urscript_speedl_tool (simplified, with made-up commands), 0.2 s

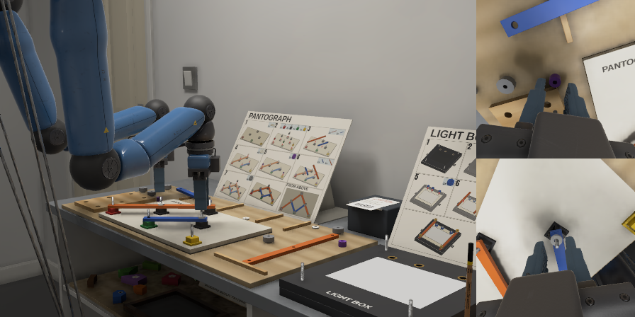R -92 334 1376, 1 100 1, -7 1 -100, 28. L -239 363 1706, 0 100 0, 18 0 -98, 28. Base. Camera 1248, 0 16 99, 100 1 0

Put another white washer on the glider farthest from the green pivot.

right: speedl(in_tool([0.101, -0.014, -0.052, -0.01, -0.01, 0.04]), a=5)
right: rq_move(180)
left: speedl(in_tool([0.000, 0.000, 0.000, 0.00, 0.00, 0.00]), a=5)
left: rq_move(178)
set_base([0.000, 0.000, 0.00])
